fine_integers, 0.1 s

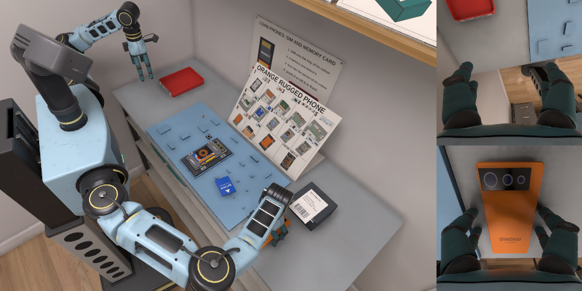R 484 -351 13, 0 0 -100, 21 -98 0, 96, tips 19 -58 131, 19 55 131, -19 55 131, -19 -59 131. L 308 392 248, 0 0 -100, 0 -100 0, 112, tips 19 66 131, 19 -66 131, -19 -66 131, -19 66 131. Base. Camera 175 -588 900, 28 56 -78, 90 -44 1
48398,-35135,1291,31224,3252,-35,9648,1856,-5766,13114,1857,5502,13117,-1857,5515,13121,-1857,-5908,13089,30804,39174,24788,31396,-4,-40,11170,1856,6604,13107,1857,-6611,13103,-1857,-6610,13103,-1857,6604,13106,0,0,0

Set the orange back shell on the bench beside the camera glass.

48387,-35146,1224,31216,3245,-44,5339,1856,-3666,13314,1857,2302,13117,-1857,2415,13221,-1857,-2508,13189,30792,39180,24790,31389,-3,-45,11170,1856,6604,13107,1857,-6611,13103,-1857,-6611,13103,-1857,6604,13106,-8,7,-1
